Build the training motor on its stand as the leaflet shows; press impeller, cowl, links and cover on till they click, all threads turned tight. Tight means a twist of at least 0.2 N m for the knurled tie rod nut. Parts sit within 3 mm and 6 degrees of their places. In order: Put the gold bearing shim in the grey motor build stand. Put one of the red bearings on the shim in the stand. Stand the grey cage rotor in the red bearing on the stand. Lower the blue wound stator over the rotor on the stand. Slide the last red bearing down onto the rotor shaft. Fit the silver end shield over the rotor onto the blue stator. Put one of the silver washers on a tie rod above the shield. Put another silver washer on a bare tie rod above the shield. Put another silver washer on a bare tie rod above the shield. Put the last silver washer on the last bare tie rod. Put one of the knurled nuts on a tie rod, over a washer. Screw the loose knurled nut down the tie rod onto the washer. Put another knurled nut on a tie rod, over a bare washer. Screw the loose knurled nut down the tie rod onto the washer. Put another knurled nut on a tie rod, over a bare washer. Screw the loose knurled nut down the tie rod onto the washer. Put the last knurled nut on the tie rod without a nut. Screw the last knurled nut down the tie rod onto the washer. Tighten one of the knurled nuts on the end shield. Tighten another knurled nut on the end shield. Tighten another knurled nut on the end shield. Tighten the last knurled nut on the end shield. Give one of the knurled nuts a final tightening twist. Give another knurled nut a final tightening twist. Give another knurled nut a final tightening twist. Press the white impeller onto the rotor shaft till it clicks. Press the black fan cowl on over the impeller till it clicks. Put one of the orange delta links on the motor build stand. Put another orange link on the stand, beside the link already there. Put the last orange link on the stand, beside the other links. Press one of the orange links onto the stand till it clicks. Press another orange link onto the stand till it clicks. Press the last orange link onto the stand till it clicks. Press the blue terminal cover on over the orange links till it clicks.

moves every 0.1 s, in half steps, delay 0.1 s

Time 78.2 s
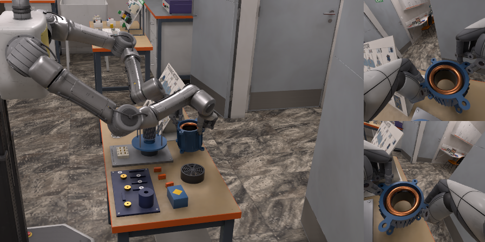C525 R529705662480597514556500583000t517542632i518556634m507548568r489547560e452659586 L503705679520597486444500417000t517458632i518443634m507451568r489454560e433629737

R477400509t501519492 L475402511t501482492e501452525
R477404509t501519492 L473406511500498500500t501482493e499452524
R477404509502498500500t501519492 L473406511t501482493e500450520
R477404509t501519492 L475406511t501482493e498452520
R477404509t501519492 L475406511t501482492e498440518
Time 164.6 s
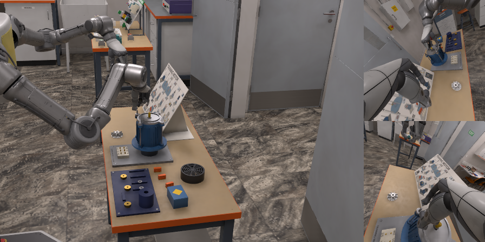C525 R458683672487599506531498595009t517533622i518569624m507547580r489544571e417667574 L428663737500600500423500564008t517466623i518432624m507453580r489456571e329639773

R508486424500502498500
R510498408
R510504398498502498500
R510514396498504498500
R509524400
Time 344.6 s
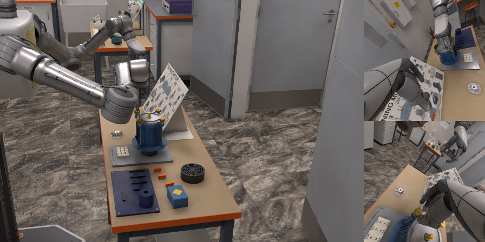C525 R458683674501600500494500600028t515528634i526573636m507573636r489543571e452634562 L451663741499600500422499563018t516473622i517425623m507453580r489457571e362661768

R497526495502508500500
R497522497i500497500m500498500
R497512497t501503501i500494500m500494500
Ri500494500
R498498498500498500500t501504500i500494499m500494499
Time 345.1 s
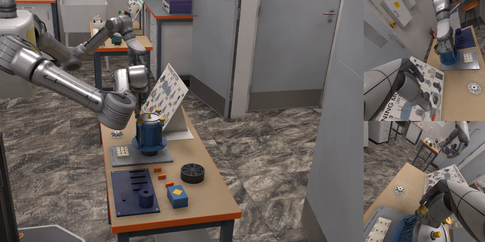C525 R457688674500600500499500600023t515529634i526568636m507569636r489543571e450639561 L451663741499600500422499563018t516473622i517425623m507453580r489457571e362661768

R498498498500496500500t501505500i500494500m500497500
R498498498500496500500t500501500i500496500m500499500
R498498498500496500500t501512497i499495498m500494497r500500499
Rt502523492i498490496m500489495r500500497
R498498498500502500500t502524492i498490496m499489495
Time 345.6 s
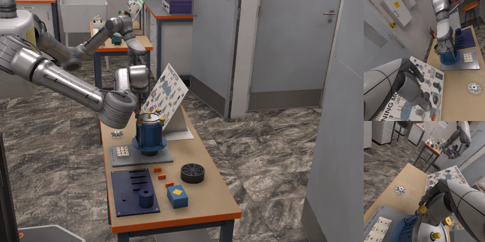C525 R457688674500600500495500600017t516532634i526564636m507566635r489543570e451638561 L451663741499600500422499563018t516473622i517425623m507453580r489457571e362661768

R498498498500522500500t502521492r500500497
R498498498500544500500t502524491i498489495m499488494r500500497
R498498498500562498500t502524491r500500497
R498498498500570498500t502524491m500487494r500501497
R498498498500574498500t502526490i497488496m500487494r500501497
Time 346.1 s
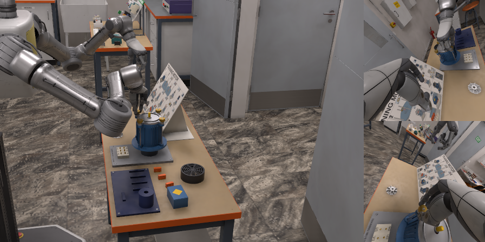C525 R457688674500600500530500595014t516534634i527563635m506566635r489543565e447645561 L451663741499600500422499563018t516473622i517425623m507453580r489457571e362661768

R498498498500576498500t502528489i496487495m500485493r500501497
R500498498500572500500t502528489
R500498498500564500500t502522493i497491497m499488495
R503498495498540498500t500506498i500499499m499495498r500500501
R504498493498516498500t500498500i502504501m500499500
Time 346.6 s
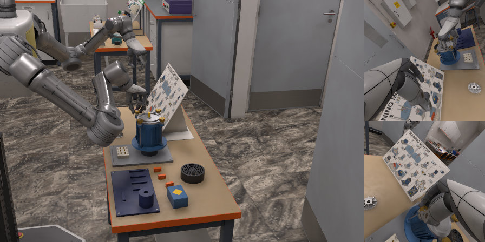C525 R456688675500600501580499560012t516536633i525559634m507568636r489544562e439661572 L450663742500600500422499563018t516473622i517425623m507453580r489457571e362661768

R504498491498506500500
R504498493498504500500t500499500i500503500m500499499
R499500496498502500500t500499500i500501500m500500499
R497500497500498500500t500498500i500503500m500503500
R496498499500470500500t499495500i499507500m500505500r500499503
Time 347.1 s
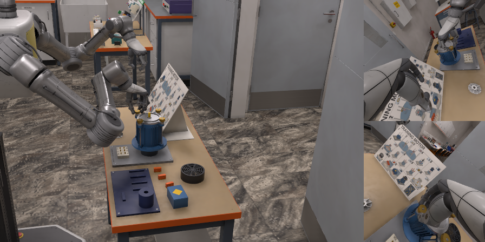C525 R457688674500600500583500556020t515532634i528566635m507569635r489544563e438662574 L451663741499600500422499563018t516473622i517425623m507453580r489457571e362661768

R498498498500438500500t499496500i499508500m500503500r500499505e529456451
R501498496500418500500t500499500i499505500r500499506
R499498496502412500500i499501500r500500505
R498496498502412502500
R498496498502418502500m500498500r500500502
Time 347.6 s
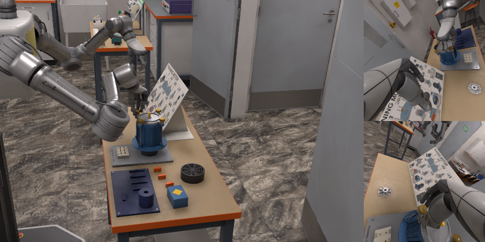C525 R457689674501600499535500594028t515529634i526573635m507572635r489543570e445651563 L451662741499600500422499563018t516473622i517425623m507453580r489457571e362661768

R498494498504442501500t501504501i500497501m500495500
R500496498504468501500m500495500
R498498498502486502500t501504500i500495500m500495500
R498498498500494502500t500500499i500493500m500495500
R498498498500496500500i500494500m500499500
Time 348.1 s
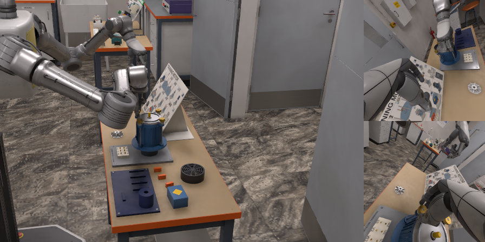C525 R457688674500600501498499600021t515531635i526568636m507567636r489543571e451638561 L451663741499600500422499563018t516473622i517425623m507453580r489457571e362661769

R497498497500496500500t500499500i500494500
Rt500506499i499497499m500496499
R498498498500498500500t502517496i498492497m500491497r500501497
Rt502523493i498489495m499488495r500500497
Rt502522493r500500497
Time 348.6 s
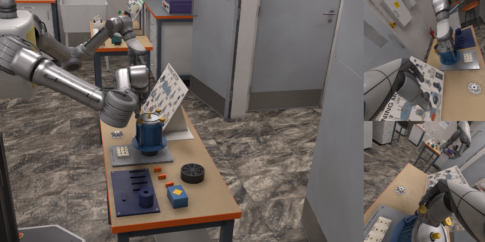C525 R457688674500600500495500600017t515531634i526564636m507565636r489544569e451637561 L451663741499600500422499563018t516473622i517425623m507453580r489457571e362661769

Rt502522493i498488496m499488495r500500497
Rt502522493r500500497
R498498498500502500500t502522493r500500497
R499498496500518500500t502522493r500501497
R499498496500534500500t502522493r500501497
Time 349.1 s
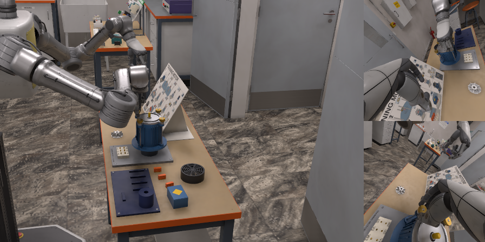C525 R457688674500600500497500600016t515532634i526563636m506564636r489544565e451637562 L451663741499600500422499563018t516473622i517425623m507453580r489457571e362661769

R499498496500542500500t501522493i497489496r500501497
R499498496500544498500t502524491i497488495m500486493
R499498496500546498500t502527490i497487495m499484492r500501498
R501498496500546500500t502529489i497487495m499481491
R501498496500544500500t502529489r500502499
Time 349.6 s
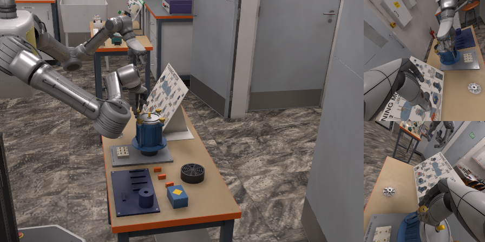C525 R457688674500600501535499594014t516534634i526562635m507567636r489545561e446647562 L451663741499600500422499563018t516473622i517425623m507453580r489457571e362661769

R501498496500546498500t502529489
R499498496498546498500t502529489
R499498496498544500500t502529488m497481490
R501498496500532500500t502529488i497488495
R504498493500522500500t502527489i498490496m497479489
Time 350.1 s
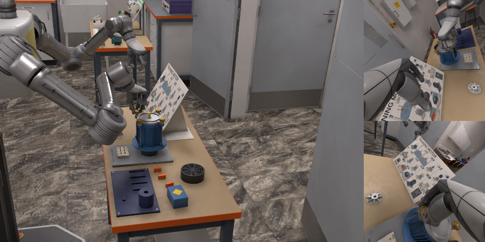C525 R456688675500600501569500573012t516535633i525559634m508567636r489547560e442657568 L451663742499600500422499563018t516473622i517425623m507453580r489457571e362661769

R504498491498516498500t502527489i498492496
R504498493498516498500t501526489
R504498493498516500500t501526490e501500513
R504498493498514500500t501526490i498492497m502479489
R504498491498510500500t500526490m502478489
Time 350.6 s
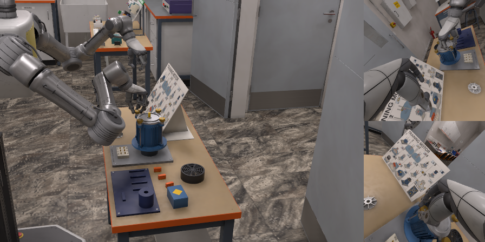C525 R456688675500600501579499562011t516536633i526559634m504567636r489547560e440660571 L451663742499600500422499563018t516473622i517425623m507453580r489457571e363661768

R504498491t500526490
R504498493500502500500t500526490
Rt500526490
R499498496500500500500t500526489i497493497
Rt500526489
Rt500526489
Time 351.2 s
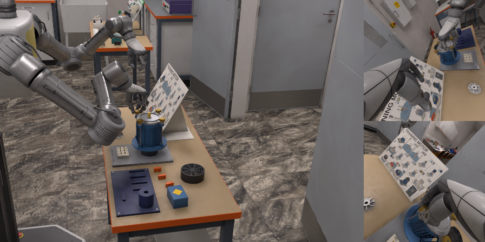C525 R456688675500600501580499560012t516535633i526559634m507567636r489547560e440660572 L451663741499600500422499563018t516473622i517425623m507453580r489457571e363661768

Rt500526489
R498498498500500500500t499526490
Rt499526490m499477488
Rt499526490i498494498
Rt499526490m497479490
Rt499527489m493479490
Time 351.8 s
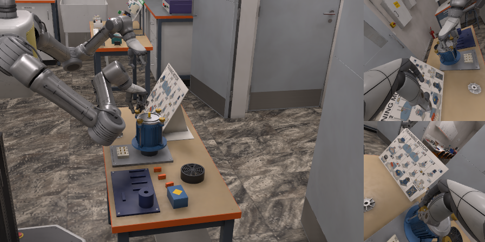C525 R457688675500600501580499560012t516535633i525558634m512568636r489547560e440660573 L451663741499600500422499563018t516473622i517425623m507453580r489457571e363661768

Rt499527489i499495498m494477489
Rt499526490m496476488
Rt500527489i499494498m496474487
R498498498500500500500t500528489m494475488
Rt500528489i498495498m497474487
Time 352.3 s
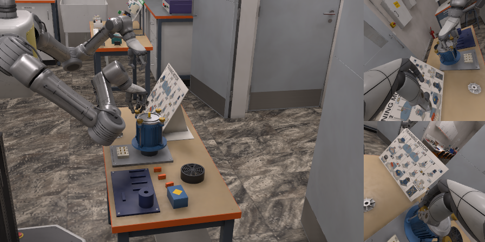C525 R456688675500600501580499560011t516535633i526558634m506567636r489547560e440660573 L451663741499600500422499563018t516473622i517425623m507453580r489457571e362661768

Rt500528489
Rt499528489
Rt499516495i499497499m498486494
Rt500502500i500499500m498498500
Rt500499500i500501500m498500500
